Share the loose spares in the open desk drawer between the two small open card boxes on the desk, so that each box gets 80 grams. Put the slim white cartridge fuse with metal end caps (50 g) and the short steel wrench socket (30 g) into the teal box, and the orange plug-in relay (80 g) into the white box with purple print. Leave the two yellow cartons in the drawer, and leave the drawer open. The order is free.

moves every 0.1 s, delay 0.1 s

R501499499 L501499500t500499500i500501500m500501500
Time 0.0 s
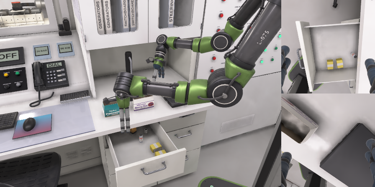C530 R521640540497600499542502591126t500425646i512574647m488574647e601570509 L474640439495600503482496598126t500575645i512426647m488426647e562576393

R501498499500500503500 L501498500501501503500t500491500i500509500m500509500
R501495499501501507500 L502497502503502507500t500488500i500512500m500512500
R502492498501502513500 L503496503505505512500t500489500i500511500m500511500
R503489496501502519500 L505494505506507516500t500489500i500511500m500511500
R504485494502503524500 L506492508507509521500t500489500i500511500m500511500
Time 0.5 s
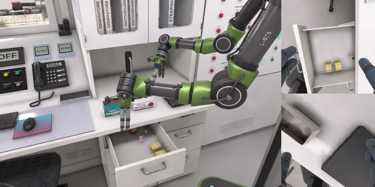C530 R520638540484599500543507590126t500425646i512574647m488574647e607573506 L474639440484598508488490599103t500561646i512441647m488441647e568578392

R504481493503504528500 L508490510508510526500t500489500i500511500m500511500
R505475492503506531500 L509488512509512529500t500489500i500511500m500511500
R507470491503508533500 L510486512508514530500t500489500i500511500m500511500
R512460491502511532500 L512484515507518528500t500489500i500511500m500511500
R516450489500514529500 L514483519505521526500t500489500i500511500m500511500
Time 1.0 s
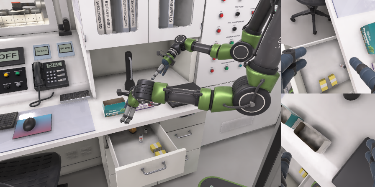C530 R521629537448585507545520587126t500425646i512574647m488574647e623579496 L477634445454586523509479597072t500545646i512456647m488456647e581580388

R520442489497515522500 L516483523502526522500t500489500i500512500m500512500
R523437490494516515500 L518484525500529518500t500496499i500503499m500503499
R525436492491515507500 L518484526497532514500t500487497i500510498m500510498
R527437492489515501500 L518484526495533510500t500497500i500502500m500502500
R527442492489513495500 L518484526494534508500t500488498i500510499m500510499
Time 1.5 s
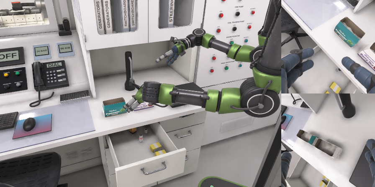C530 R531601533432571516557539572126t500425646i512574647m488574647e643580480 L484627457446570547556487582042t500529644i512470646m488470646e585581386

R527449492489512490500 L518484526493534507500t500501501i500499501m500499501
R526456491490510484500 L518485524494533507500t500503501i500499501m500499501
R525461490490509480500 L517485523495531507500
R525466489491508478500 L515487520497528507500
R524470489492508477500 L513488518498524507500
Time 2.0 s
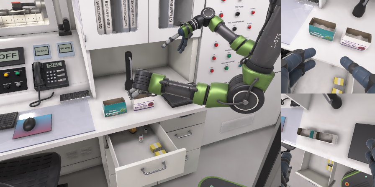C530 R542583529452586513575534557126t500425646i512574647m488574647e640581482 L492621467465569563588501548043t500531646i512470647m488470647e576579391

R523474489493508477500 L512490515499521506500
R521477489494508477500 L510491513500518505500
R519481490495508480500 L508493509500513504500
R515484491496506483500
R511489493497504488500
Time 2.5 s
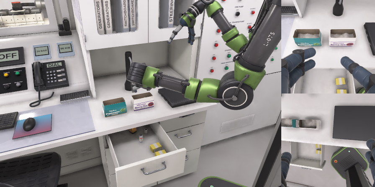C530 R550575525479597509588515546126t500425646i512574647m488574647e631580489 L495617473475568569596508527043t500531646i512470647m488470647e571578393

R507494496498502493500
hold
R502499499
hold
hold
hold
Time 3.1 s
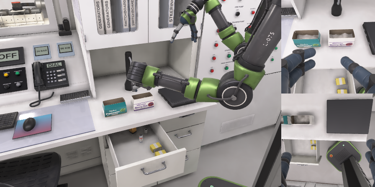C530 R553573524487599507590508543126t500425646i512574647m488574647e626580492 L496617473475568570596509526043t500531646i512470647m488470647e571578393

hold
R501499499 L501499499
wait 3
R501501499 L501500499
R501504499e499504501 L501503499e499504500
R501508499e499509501 L501508499e499509500
R501513499e498514501 L501513499e499514500
R501517499e498519501 L501518500e499519500
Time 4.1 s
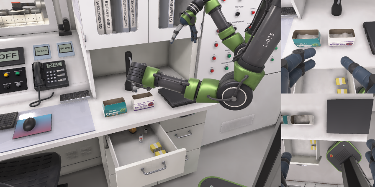C530 R553574524487599507590508543126t500425646i512574647m488574647e626582492 L496619473475568570596509526043t500531646i512470647m488470647e571581393

R501522500e499523501 L501523500e499523500
R501527500e500526500 L501527500e499526500
R501531500e503527498 L501531499e499527500
R501531499e503527498 L501530499e499526500
R501530499e502527498 L501529499e499526500
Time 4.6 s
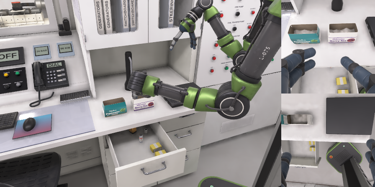C530 R553585524487599507590508543126t500425646i512574647m488574647e627593492 L496630473476568570596508526043t500531646i512470647m488470647e571591393

R501528499e500527500 L501527500e499526500
R501527499e499527500 L501527500e499527500
R501526499e499527501 L501526500e499527500
R501527499e499527500 L501527499e499527500
R501526499e499527501 L501525499e499527500
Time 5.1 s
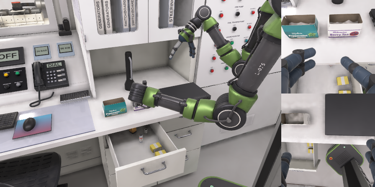C530 R553596524487599507590508543126t500425646i512574647m488574647e627602492 L496641473475568570596509526043t500531646i512470647m488470647e571600393

R502526499e499527501 L501526499e499527500
R501525499e498527501 L501525500e499527501
R501526500e499527501 L501527500e499527501
R501526500e499527501 L501526500e499527501
R501527500e500527500 L500527499e499527500
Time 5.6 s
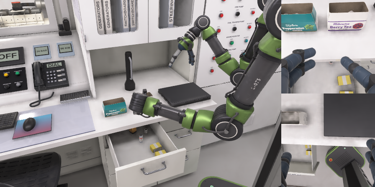C530 R553608524487599507590508543126t500425646i512574647m488574647e627613492 L496652473475568570596508526043t500531646i512470647m488470647e571612393

R501526499e499527500 L500526499e499527500
R501527499e500527500 L501527499e499527500
R501526499e499527501 L501525500e499527500
R501526500e499527501 L501526500e499527500
R501527500e499527501 L501526500e499527500
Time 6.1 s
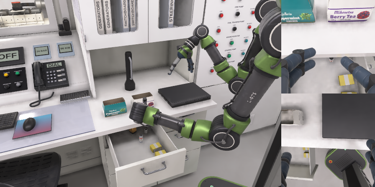C530 R553620524487599507590508543126t500425646i512574647m488574647e627627492 L496665473475568570596509526043t500531646i512470647m488470647e571626393

R501527500e499527500 L501527499e499527500
R501527499e499527500 L501526499e499527500
R501527499e500527500 L501527499e499527500
R501526499e499527501 L500526500e499527500
R501527499e499527500 L500527500e499527501
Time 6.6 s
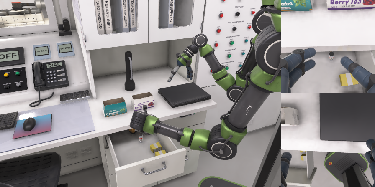C530 R553631524487599507590508543126t500425646i512574647m488574647e627637492 L496675473476568570596509526043t500531646i512470647m488470647e571635393

R501526500e498527501 L500526500e499527501
R501526500e499527501 L501526499e499527500
R501526500e499527501 L501526499e499527500
R501525499e498527501 L501525499e500527500
R501522499e496527503 L501522500e499527500
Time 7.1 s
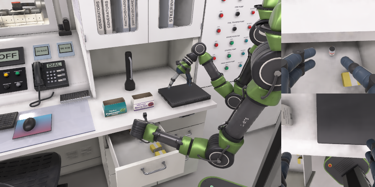C530 R553643524487599507590508543126t500425646i512574647m488574647e627650492 L496688473476568570596509526043t500531646i512470647m488470647e571649393

R501518499e495523503 L501518500e499524500
R500512500e496517503 L501513500e499517500
R500507500e498509502 Le499509500
hold
hold
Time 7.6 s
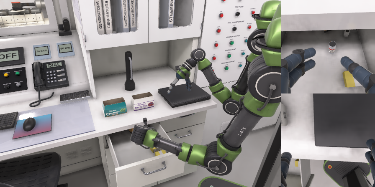C530 R553650524487599507590508543126t500425646i512574647m488574647e626657493 L496694473475568570596509526043t500531646i512470647m488470647e571656393

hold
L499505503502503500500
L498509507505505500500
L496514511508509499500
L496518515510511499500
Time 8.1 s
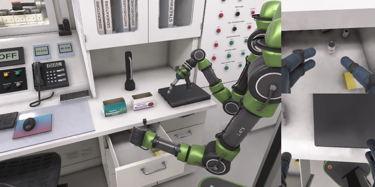C530 R553650524487599507590508543126t500425646i512574647m488574647e626657492 L495697475479564574597507521043t500531646i512470647m488470647e568655394

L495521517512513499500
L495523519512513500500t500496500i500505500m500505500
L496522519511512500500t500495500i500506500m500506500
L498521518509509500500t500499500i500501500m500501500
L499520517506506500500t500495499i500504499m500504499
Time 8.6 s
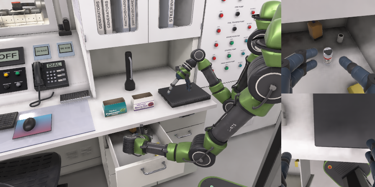C530 R553650524487599508590508543126t500425646i512574647m488574647e626657492 L494706483494551586600504504036t500527646i512474647m488474647e554649401

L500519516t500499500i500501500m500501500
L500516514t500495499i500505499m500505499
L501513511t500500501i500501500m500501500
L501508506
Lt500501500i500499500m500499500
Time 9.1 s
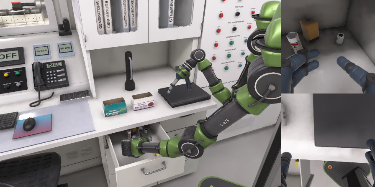C530 R553650524487599507590508543126t500425646i512574647m488574647e626657492 L493712489497549587600504502030t500524646i512477646m488477646e547645405

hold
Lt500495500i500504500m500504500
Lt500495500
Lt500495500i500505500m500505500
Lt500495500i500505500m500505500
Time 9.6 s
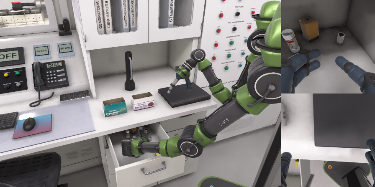C530 R553650524487599507590508543126t500425646i512574647m488574647e626657492 L493713489496549587600504502023t500520645i512481646m488481646e546644406

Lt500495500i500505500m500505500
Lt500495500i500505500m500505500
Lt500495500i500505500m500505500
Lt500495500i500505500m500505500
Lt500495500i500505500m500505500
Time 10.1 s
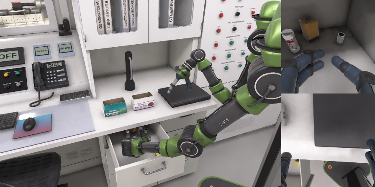C530 R553650524487599507590508543126t500425646i512574647m488574647e626657492 L493713489496549587600504502008t500513646i512488647m488488647e546644406

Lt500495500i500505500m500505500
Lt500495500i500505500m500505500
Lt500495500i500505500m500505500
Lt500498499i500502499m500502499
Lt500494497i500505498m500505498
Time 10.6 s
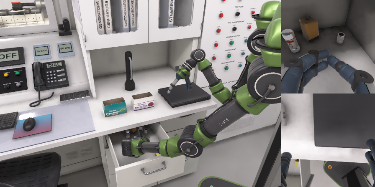C530 R553650524487599507590508543126t500425646i512574647m488574647e626657492 L493713489496549587600504502000t500506645i512494647m488494647e546644406

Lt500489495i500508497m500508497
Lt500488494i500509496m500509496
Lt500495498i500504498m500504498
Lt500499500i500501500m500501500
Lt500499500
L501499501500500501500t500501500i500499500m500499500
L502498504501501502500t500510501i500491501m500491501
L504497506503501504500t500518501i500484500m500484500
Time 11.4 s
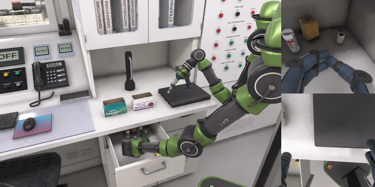C530 R553650524487599507590508543126t500425646i512574647m488574647e626657492 L493713489496549587600504502000t500505645i512495646m488495646e547645406

L505497508504502505500t500521500i500481500m500481500
L507497508506502507500t500514500i500486500m500486500
L508496509507502508500
L509497510508502509500
L509499513508501510500t500501500
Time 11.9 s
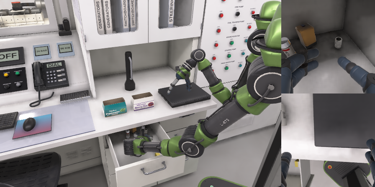C530 R553650524487599507590508543126t500425646i512574647m488574647e626657492 L495712492495543590599512500034t500526645i512475647m488475647e549645406

L509504517507501511500
L510509521505501512500
L510511524503502511500
L510510526500503509500
L509508524498502506500
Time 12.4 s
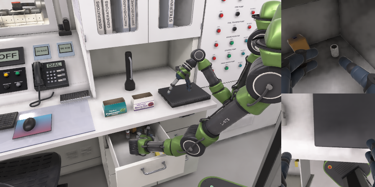C530 R553650524487599507590508543126t500425646i512574647m488574647e626657492 L499714500491534594596527499036t500527645i512474647m488474647e550646409

L507505522
R501499499 L505504518t500498500i500501500m500501500
L503502515t500495499i500504499m500504499
L503501511t500499500i500501500m500501500
L502501508t500496499i500504499m500504499
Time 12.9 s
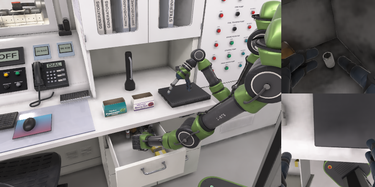C530 R553650524487599507590508543126t500425646i512574647m488574647e626657492 L502717510491535593595532497031t500524645i512476646m488476646e546640417

L501500505t500499500i500501500m500501500
Lt500495499i500503499m500503499
Lt500499500i500501500m500501500
Lt500502501i500499501m500499501
Lt500497501i500503501m500503501
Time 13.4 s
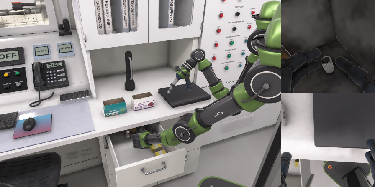C530 R553650524487599507590508543126t500425646i512574647m488574647e626657492 L502718512491535593595532497027t500522645i512478646m488478646e544638419

hold
Lt500495500i500505500m500505500
Lt500495500i500505500m500505500
Lt500495500i500505500m500505500
Lt500495500i500505500m500505500
Lt500495500i500505500m500505500
